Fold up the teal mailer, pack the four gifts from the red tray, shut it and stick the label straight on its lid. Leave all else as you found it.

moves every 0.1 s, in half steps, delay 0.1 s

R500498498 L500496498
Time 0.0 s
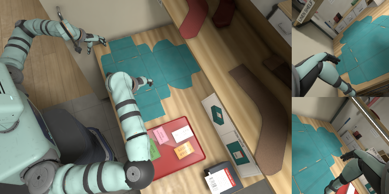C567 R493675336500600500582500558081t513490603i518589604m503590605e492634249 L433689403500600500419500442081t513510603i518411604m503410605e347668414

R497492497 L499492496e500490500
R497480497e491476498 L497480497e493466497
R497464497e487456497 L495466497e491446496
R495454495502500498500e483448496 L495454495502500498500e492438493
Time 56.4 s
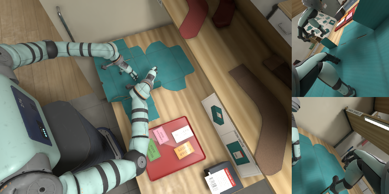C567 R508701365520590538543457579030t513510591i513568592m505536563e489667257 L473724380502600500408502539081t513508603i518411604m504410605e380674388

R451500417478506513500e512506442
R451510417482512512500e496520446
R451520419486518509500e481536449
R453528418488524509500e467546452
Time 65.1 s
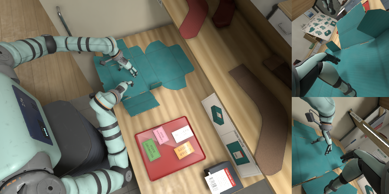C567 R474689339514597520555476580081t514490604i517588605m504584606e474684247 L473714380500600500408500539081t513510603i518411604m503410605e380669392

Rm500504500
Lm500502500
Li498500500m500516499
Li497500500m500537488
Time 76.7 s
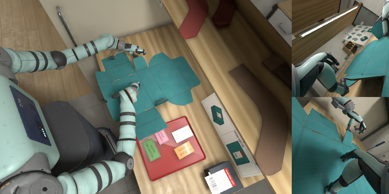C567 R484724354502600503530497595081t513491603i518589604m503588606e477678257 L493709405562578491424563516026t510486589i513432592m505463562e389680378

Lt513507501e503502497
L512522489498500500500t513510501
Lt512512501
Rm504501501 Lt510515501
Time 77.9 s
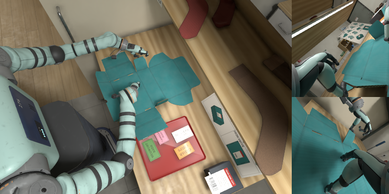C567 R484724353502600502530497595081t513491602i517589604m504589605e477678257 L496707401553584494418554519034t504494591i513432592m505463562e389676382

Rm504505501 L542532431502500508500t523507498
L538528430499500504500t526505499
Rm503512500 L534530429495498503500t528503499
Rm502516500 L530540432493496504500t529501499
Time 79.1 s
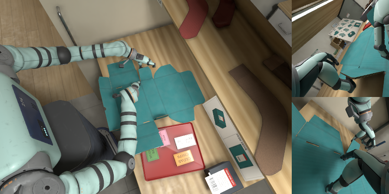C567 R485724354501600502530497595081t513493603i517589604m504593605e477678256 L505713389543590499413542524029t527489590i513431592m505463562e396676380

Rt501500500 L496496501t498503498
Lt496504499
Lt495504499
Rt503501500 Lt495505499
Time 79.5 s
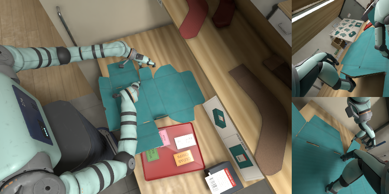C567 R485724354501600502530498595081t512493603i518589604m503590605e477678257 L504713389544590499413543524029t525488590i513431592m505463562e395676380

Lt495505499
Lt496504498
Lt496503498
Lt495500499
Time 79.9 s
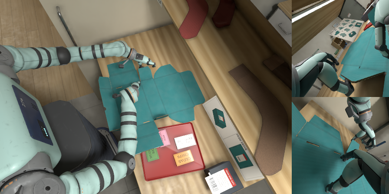C567 R485724354501600502530497595081t512493603i518589604m503590605e477678257 L504712389544590499413543523032t519492591i513431592m505463562e395676380

Rt503500500 Lt495499500
Rt504500500 Lt496499500
hold
hold
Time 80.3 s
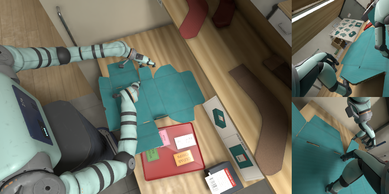C567 R485724354501600502530498595081t512493603i517589604m503590605e477678257 L504713389544590499413543523032t514491591i513431592m505463562e395676380

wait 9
Rt504501500
hold
hold
hold
hold
hold
hold
Rt502501500
hold
hold
hold
hold
hold
hold
Rt501501501
hold
hold
R500500498t501501500
hold
hold
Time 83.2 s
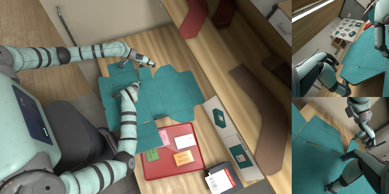C567 R484724354501600502530497595081t514493603i517589604m503590605e477678257 L504713389544590499413543523032t513491591i513431592m505463562e395676380

hold
hold
hold
Lt500499500
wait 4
Rt500501500 Lt499500500
hold
hold
Lt501500500
hold
hold
Lt499500500
hold
hold
Lt501500500
hold
Rm501499501
Lt500500499
hold
hold
hold
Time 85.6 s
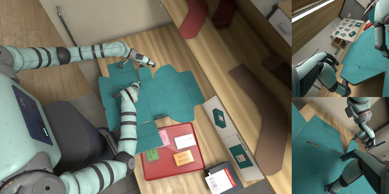C567 R485724354501600503530497595081t514493602i517589604m504590606e477678257 L504713389544590499413543523031t512490591i513431592m505463562e395676380

Rt499501500
hold
Rm500499500 Lt501501500
hold
Rm500500499
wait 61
Rt500501500
hold
hold
Rm500500501
hold
hold
hold
hold
hold
Lt499500500
hold
hold
hold
hold
Lt501500500
Rm499501500
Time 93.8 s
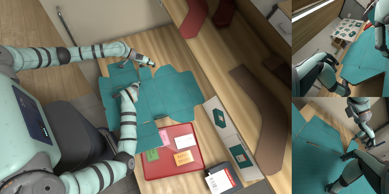C567 R484724354501600503530497595081t513493602i517589604m503590605e477678257 L504713389544590499413543523032t513491591i513431592m505463562e395676380

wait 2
Rm500501499
hold
Lt500499500
hold
R499496496m500499501
R499484488502502500500 Lt500497500i500503500m500500499
R501476477502506500500 Lt500494500i500506499m500500497
R501484457500512500500t500497501 Lt500500499i500500499m500500499
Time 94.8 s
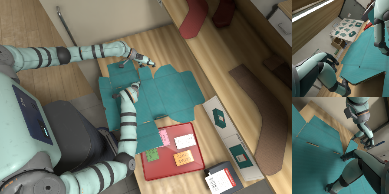C567 R485722352501600503531497595081t513493602i517589604m503590605e477679256 L504713389544590499413543523029t513490591i513432592m505463562e395676380

R499498441498516500500 Lt500501500i500498500m500500501
R500502436498516500500t499497501 Lt500503500
R499504441498516500500
R499508457498512500500
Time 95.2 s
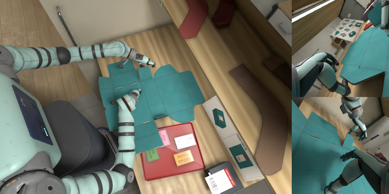C567 R485722340501600502542498591081t513490603i517589604m503589606e476683246 L504713389544590499413543523030t512490591i513432591m505463562e395676380

R500514473498506500500
R499516488
R500516498 L498498500
R499514506498498502500 L494498510500498500500
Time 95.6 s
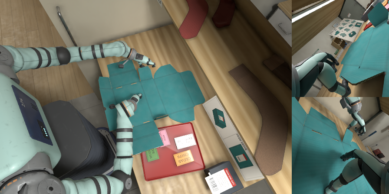C567 R485724336502600502545497589081t512490603i517589604m503591605e474685240 L504713389544590499413543523030t513490591i513431591m505463562e395676380

R501514514497496503500t501500500 L491498523500496500500
R500514527497492503500m501500501 L485498536500492500500
R498514539497488503500m502503501 L479500546500490500500
R496514548495486503500t501503501m503505501 L475500553500488500500
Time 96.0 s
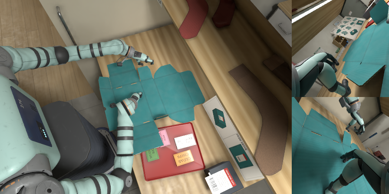C567 R485724339502600503542497591081t512487602i517589604m501585605e475684243 L501712394544590501412543520030t513490591i513431591m505463562e393676381

R497512550495484503500m503507501 L473498555500486500500
R496514548495484503500t501504501m504509501 L476498550500486500500
R496514540497488503500t501504501m504510501 L479500544500488500500
R498512527497490503500t501503501m504509501 L484500530500492500500
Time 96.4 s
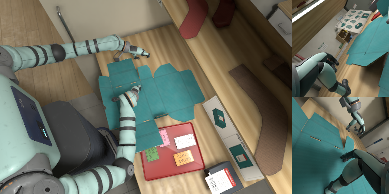C567 R485724350502600503533497594081t513489603i517589604m503587605e477680252 L496712405544590505411543511030t513490591i513431591m505463562e389675383

R500512516 L492498518500496500500
hold
L498498502
R498512500m501501500
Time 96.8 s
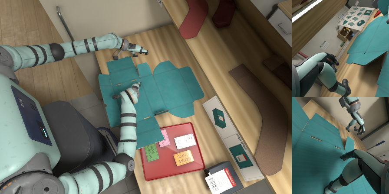C567 R485724353501600503530497595081t514489603i518589604m505594605e477679256 L494712409544590506410543509030t513490591i513431591m505463562e387675384

R498512500496498501500t499503501
Rm500498501
Rt499504501m500497501
Rm499496501 L500496498
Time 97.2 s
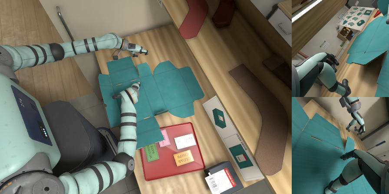C567 R485724353502600502530497595081t513489603i517589604m505595605e477679256 L494713409544590506410543509030t513490591i513431591m505463562e387675384

hold
Rt500505501m499495502
Rt500506501m499494502
Rt500507501m499493502
Rt500507502m500492502
Rt500508502m500491502 L500498500
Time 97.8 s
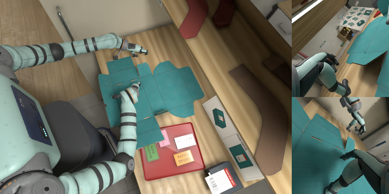C567 R485724353501600502529498596081t513489603i517589604m504595604e477679256 L494712409544590506410543509030t513490591i513431591m505463562e387675384

Rm500490502
Rm500489502
Rm500488503
Rt500507501 L500498498
Rt500506501m499487503
Rm499486502
Rt500504500m500485502
hold
Rm500486502
Rt501504501
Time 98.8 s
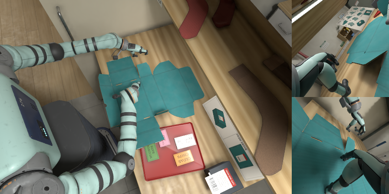C567 R485724353501600502529498596081t512491602i518589604m504590605e477678256 L494712409544590506410543509030t513490591i513431591m505463562e386675384

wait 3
Rm499491502
hold
Rt502503501m499492502
hold
Rm499493502
hold
Rm499494503
hold
Rm498495502
Rt502502500
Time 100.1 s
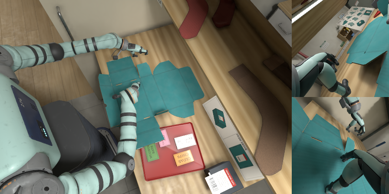C567 R484724353502600503529497596081t513492603i518589604m504587606e477678256 L494712409544590506410544509030t513490591i513431591m505463562e387675384

Rm498496501
R501508494t503502500 L503500495498506500500
R502494489495504503500m498497501 L508504488496518499500
R502484479497508503500 L510506481493526495500
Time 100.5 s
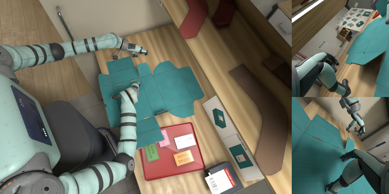C567 R484724353501600502529497596081t514493603i518589604m503588606e477679256 L494713408544590504411544511030t513490591i513431591m505463562e387675384

R500486461498514500500t499497501m499498500 L509506477490530494500
R499494449498518500500t498496500m501503499e496514462 L509504474490530494500
R499502451500518500500m502505498 L509504474492530493500
R499508466500514500500 L509504477493528495500
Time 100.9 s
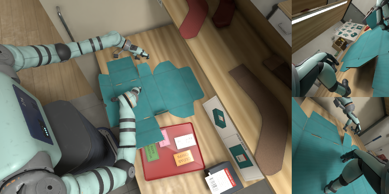C567 R485722344501600501539499592081t514491603i518589604m502586606e477681249 L497715404547587488417549528030t513490591i513431591m505463562e395674383

R500512484 L509506477493524495500
R501516496m500501500 L509506476495518497500
R500518498 L509508474
R500522498 L507508476
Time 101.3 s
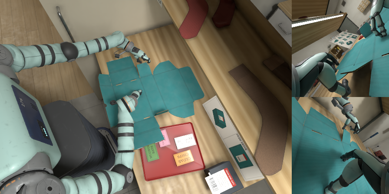C567 R485724341501600502544498590081t513489603i518589604m504589604e475683245 L499717398547585476424553538030t513490591i513431591m505463562e406669380

L507508476
L509502477
Rm500502502 L512482479500496500500
L511468477502490498500
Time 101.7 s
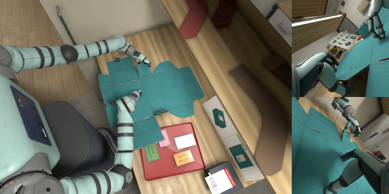C567 R485724342502600502544497590081t513489603i518589604m503589604e475683246 L500718393547585477424552538030t513490591i513431591m505463562e406671378

L510466473503486495500
L515470464505486497500
Rt500501500m500503502 L518476453509486504500
L522484444508490508500t501499500
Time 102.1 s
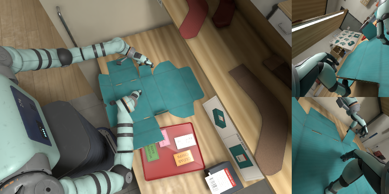C567 R485724341502600503544497590081t513489603i518589604m503589605e475683246 L503711386550585485421552532031t512490591i513431591m505463562e398676378

Rt500502500 L524494440506496507500
Rt501502500m500504501 L524508441504498507500e513498495
Rt501503500 L523520446504500507500t501499499
Rt501504501 L520532453501500506500
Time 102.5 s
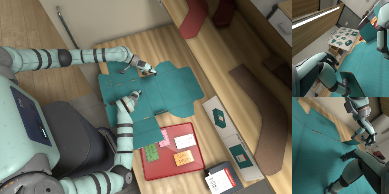C567 R485724341502600503544496590081t513490602i518589604m503589606e475683245 L508711373545589491417546532030t513490591i513431591m505463562e398676377

Rt501505501 L518544459501500504500
L512544471501500504500
L507530486t500501500
Rm500503500 L503502503
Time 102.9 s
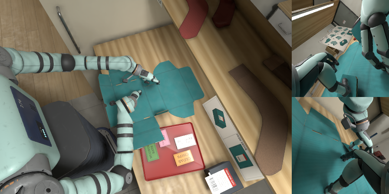C567 R485724341502600503544497590081t513490602i518589604m504590606e475683245 L511720365542590492416543532029t513489590i513431591m505463562e402678372

L496460521
L487432534498500498500t500501500
L480428537
L468436534498500500500
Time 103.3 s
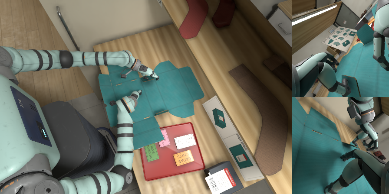C567 R485724341502600502544497590081t513490602i518589604m504590605e475683246 L508710369543590491416544532030t513490591i513431591m505463562e400677376

Rm499502501 L451450529497500507500
L432466525499500513500
L416480519498500517500
L405492513498498517500
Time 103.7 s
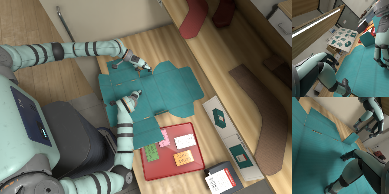C567 R485724341502600502543497590081t513490602i518589604m503590605e475683246 L495700375538592491413538531030t513490591i513431591m505463562e390673385

L401500507499496515500
L400508502498492511500e406502509
L401516497497490507500e401508495
L400522493499488504500e397508486
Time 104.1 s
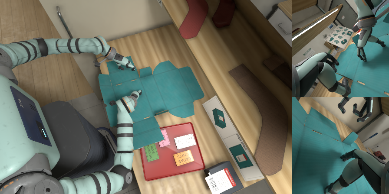C567 R485724341502600502543497590081t513490602i518589604m503590605e475683245 L473701375530595492409531526030t513490591i513431591m505463562e370672390

Rm500502501 L400524491499486504500e395504478
L400524491499486504500e395498470
L400524491501488504500e394494464
Rt502505501 L408526494501488504500
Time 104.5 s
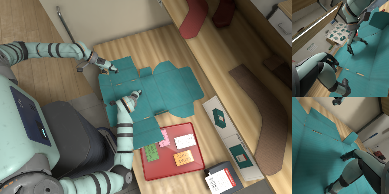C567 R485724341502600502543497590081t513490602i518589604m503590605e475683245 L450705373529596495406529517030t513490591i513431591m505463562e347673385

L425534496498490502500
L451546499498492502500
Rt502504501m500501501 L480560500
L500554502
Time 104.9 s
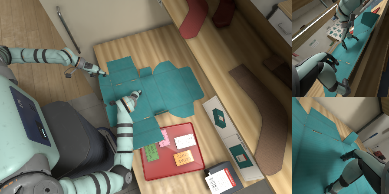C567 R485724341502600502544497590081t512491602i518589604m503590605e475683246 L435714372528596497405528510030t513490591i513431591m505463562e330672377

L507528503
L505508503
hold
Rm501501501
hold
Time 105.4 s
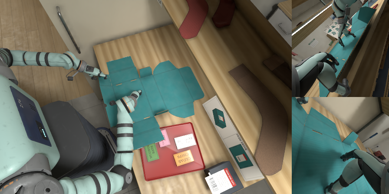C567 R485724341502600502543497590081t513490602i518589604m503590605e475683246 L436719372527596497404527510030t513490591i513431591m505463562e330674375

hold
Rt502504501 L507500505
L509500504
hold
hold
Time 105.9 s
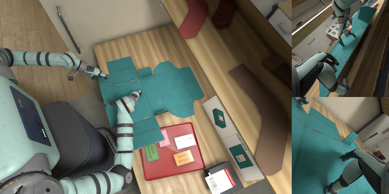C567 R485724341502600502544497590081t513490602i518589604m504590605e475683246 L436719372527596497404527510030t513490591i513431591m505463562e331674375

hold
hold
Rm500500502
Rt503504501
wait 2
L520502508
Rm500500501 L538500514500500500500
L544486515499502496500
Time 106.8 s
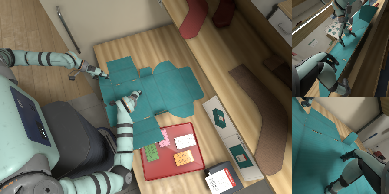C567 R485724341502600503543497590081t513490603i518589604m503590606e475683245 L439720373527596497404528510030t513490591i513431591m505463562e332674376

L544470513499506494500
L543462509498510490500
L543460501497514486500e528488527
L544462488497516486500t499500500
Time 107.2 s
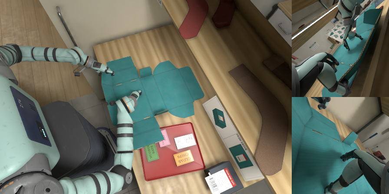C567 R485724341502600503543497590081t513490603i518589604m503590605e475683245 L448713375533594494407534515030t513490591i513431591m505463562e340674381

Rm500500501 L542466476498516492500
L530474461500518500500
L519482447502516508500t500499500
L507494441502510510500
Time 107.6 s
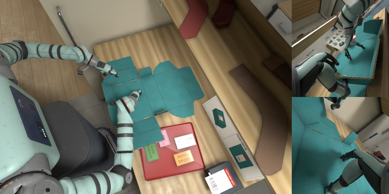C567 R485724341502600503543497590081t513490603i518589604m503590605e475683245 L455707368535593489411537527031t512491591i513431591m505463562e347673386

Rm500501501 L501504440502506510500
L498516443502502510500
L495524448502500510500
L492534453504500509500
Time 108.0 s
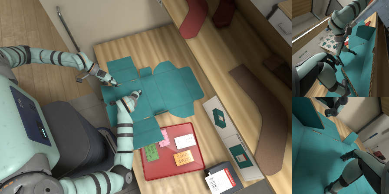C567 R485724341502600502543497590081t513490603i518589604m503590605e475683245 L454709355528595490410530531030t511490591i513431591m505463562e351677382

L493538459504500509500t502500499
L496530472
L500516490
L506482517498500498500
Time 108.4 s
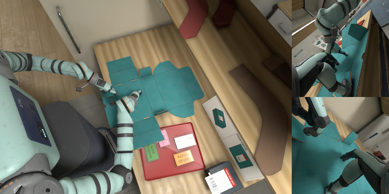C567 R485724341502600502543497590081t513490603i518589604m504590605e475683246 L452715347524597493408525532029t513489591i513431591m505463562e351683376

Rt502504501 L513448540497500495500t501500500e501476534
L514430546496500493500e503468540
L511426543497498495500t500501500e503466540
L507436541497492497500
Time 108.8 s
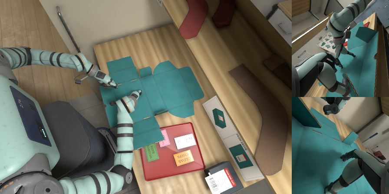C567 R485724341502600502543497590081t513490603i518589604m504590605e475683246 L454704354527596491409529531029t514489591i513431591m505463562e351678381

L505454542500486498500
L502476545500478500500t499500500
L498496548498470502500
L498504548499466504500
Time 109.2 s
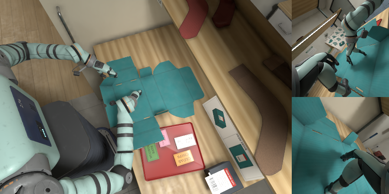C567 R485724341502600502543497590081t513490603i518589604m503590605e475683245 L454696363529595494406530518030t513490591i513431591m505463562e350674385

L498506548501464504500
L498506548501464504500
L496508548501466506500
L496508548501466506500
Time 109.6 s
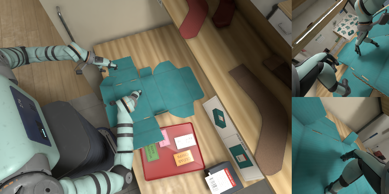C567 R485724341502600502543497590081t513490603i518589604m503590605e475683246 L453697374527596501404527493030t513490591i513431591m505463562e348678381

L496512548501470504500
L493522551501480506500
L489536552500494510500
L483554551499508513500e482478518
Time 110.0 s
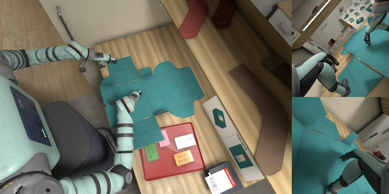C567 R485724341502600502543497590081t513490603i518589604m504590605e475683246 L450701384522597506406523476030t513490591i513431591m505463562e348680378

L478566548498518511500e479470525
Rm500500501 L482566541498520509500e487474523
L490564531498516509500
L500560518
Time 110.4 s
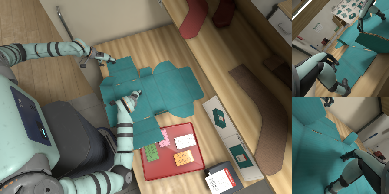C567 R485724341502600502543497590081t513490603i518589604m503590605e475683245 L445715393515599502402515487030t513490591i513431591m505463562e344674383

R502522500 L506552509500504502500
L507530503
hold
hold
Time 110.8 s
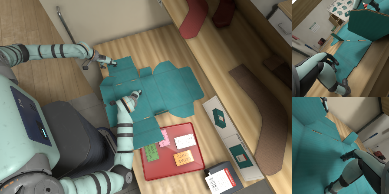C567 R485724341502600502543497590081t513490603i518589604m503590605e475683246 L446724395514599502401514490030t513490591i513431591m505463562e346675383

hold
L502500502
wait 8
Rt502504500
hold
hold
hold
hold
hold
Rm500499502
hold
hold
hold
hold
hold
hold
hold
Rm500498502
hold
hold
hold
Rt503503501
hold
L507510503
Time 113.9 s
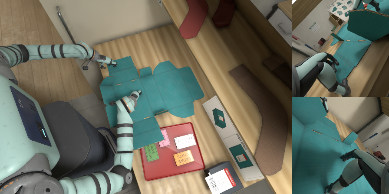C567 R485724341502600503543497590081t513490602i518589604m503590605e475683245 L445724395514599502401514490030t513490591i513431591m505463562e346675383

L511520504
L513516505
L511506506
L511502504
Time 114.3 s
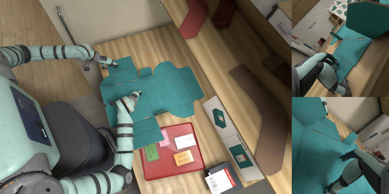C567 R485724341502600503543497590081t513490602i518589604m503590606e475683245 L447727395514599502401514490030t513490591i513431591m505463562e347676382

Rm501498501 L513502503500500498500
L509500504501500487500
L503496503502500473500
L500494502502500465500
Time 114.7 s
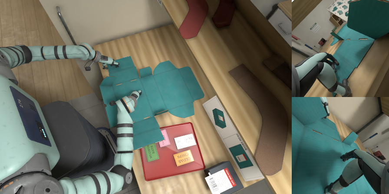C567 R485724341502600502543497590081t513490602i518589604m503590605e475683245 L448727396518598502402518490031t513490591i513431591m505463562e348677382

L502494502502500463500
L502494502504500462500
Rt502503500 L502492502504500462500
L502492500504500462500
